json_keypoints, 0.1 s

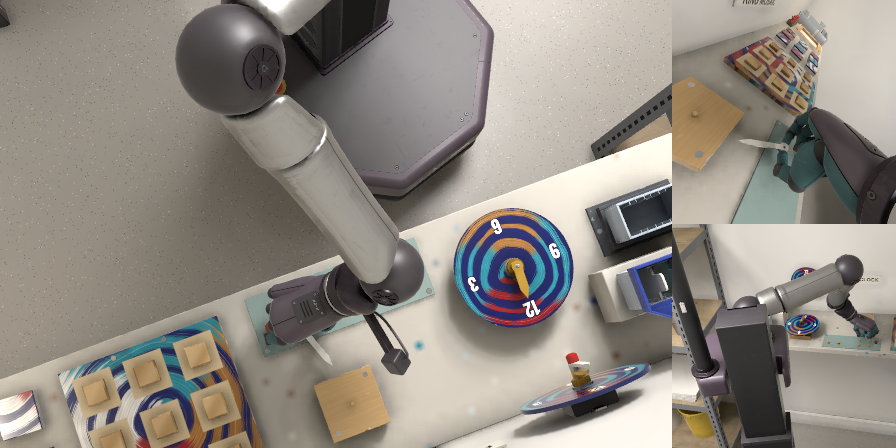R 365 -437 18, -2 -6 -100, -29 -96 6, 2, tips 18 33 106, 18 58 108, 6 43 68, -10 40 60, -21 40 55. Base. Camera 411 -420 1320, -10 8 -99, 61 79 1
{"arm": {"points": [367.3, -430.4, 137.3, 367.9, -426.4, 16.8, 361.4, -447.9, 18.2], "thumb": [17.5, 33.2, 106.4], "index": [18.3, 57.9, 108.1], "middle": [6.4, 43.4, 67.9], "ring": [-9.9, 40.1, 60.2], "little": [-21.2, 39.8, 54.9]}, "base": [0.0, 0.0, 0.000]}

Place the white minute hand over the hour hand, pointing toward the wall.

{"arm": {"points": [367.2, -429.5, 150.2, 367.4, -426.5, 29.8, 361.7, -445.7, 31.0], "thumb": [17.7, 38.2, 104.3], "index": [18.8, 53.6, 106.2], "middle": [6.4, 43.4, 65.4], "ring": [-9.9, 40.6, 57.7], "little": [-20.9, 39.8, 54.0]}}
